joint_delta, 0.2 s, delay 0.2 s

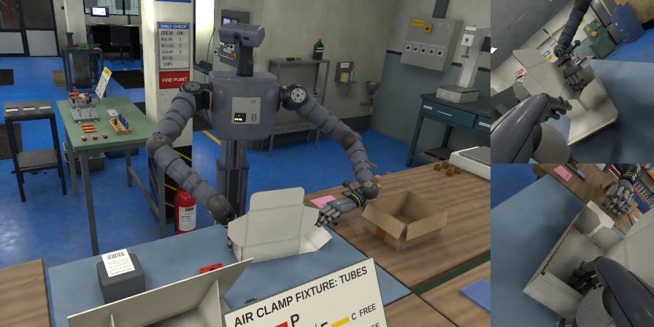R joints 69 28 -98 68 115 -50 -74, 536 -83 18, 1 -3 -100, -14 99 -3, 55, tips 15 12 124, 21 83 125, 4 81 125, -12 81 121, -28 83 109. L joints 25 55 -42 79 130 -59 -94, 489 258 63, 11 -45 -88, -22 86 -47, 96, tips 15 12 123, 21 -104 124, 4 -105 126, -12 -101 123, -28 -100 105. Torso joints 814. Base. Camera 1613 -344 851, -89 21 -41, 20 98 6

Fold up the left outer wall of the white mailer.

R495489488484490500503501t500500500i499501500m500499502l500500500 L486466516496521504482496t500495502i500504501m500503500r500500499l500499499 T499 B500500500
